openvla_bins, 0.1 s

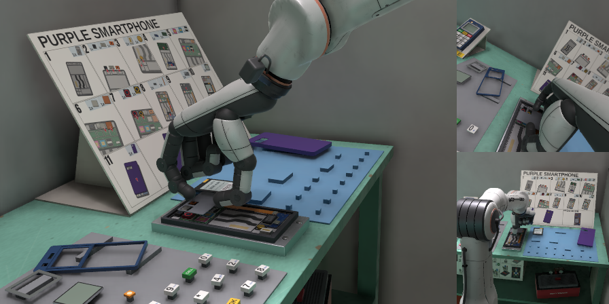R -34 75 789, -4 98 21, -85 -14 51, 19, tips 24 38 154, 24 93 156, 9 63 92, -14 60 81, -31 59 74. Base. Camera 1098, -5 -95 -30

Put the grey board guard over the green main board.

128 128 129 128 128 128 8 128 128 128 128 128 128 128 128 128 128 128 128 128 128 128 128 128 128
